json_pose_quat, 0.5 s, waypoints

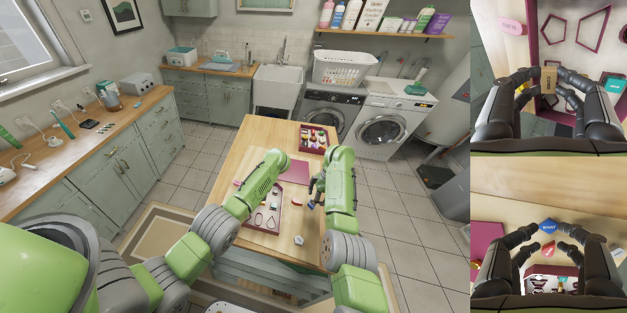R 594 -215 77, 0 0 -100, -99 -11 0, 30, tips 18 -23 147, 18 23 147, -18 22 146, -18 -23 146. L 536 61 68, 0 28 -96, -1 -96 -28, 23, tips 18 20 147, 18 -19 146, -18 -19 146, -18 19 146. Base. Head 15 45. Camera 86 22 747, 69 18 -70, 26 -97 0
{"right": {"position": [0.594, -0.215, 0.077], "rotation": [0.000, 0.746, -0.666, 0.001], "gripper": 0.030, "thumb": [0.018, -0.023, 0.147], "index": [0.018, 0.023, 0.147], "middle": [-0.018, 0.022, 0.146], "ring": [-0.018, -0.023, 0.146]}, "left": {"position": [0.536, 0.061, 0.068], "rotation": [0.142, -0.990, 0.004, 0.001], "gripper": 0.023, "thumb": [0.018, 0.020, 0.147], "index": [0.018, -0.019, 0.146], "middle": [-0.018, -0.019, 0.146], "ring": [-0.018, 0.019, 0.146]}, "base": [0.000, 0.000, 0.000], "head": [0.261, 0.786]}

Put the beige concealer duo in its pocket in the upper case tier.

{"right": {"position": [0.593, -0.215, 0.077], "gripper": 0.031, "ring": [-0.018, -0.022, 0.146]}, "left": {"position": [0.536, 0.061, 0.055], "rotation": [0.137, -0.991, 0.004, -0.001], "gripper": 0.008, "thumb": [0.018, 0.016, 0.146], "index": [0.018, -0.013, 0.145], "middle": [-0.018, -0.013, 0.145], "ring": [-0.018, 0.012, 0.144]}}
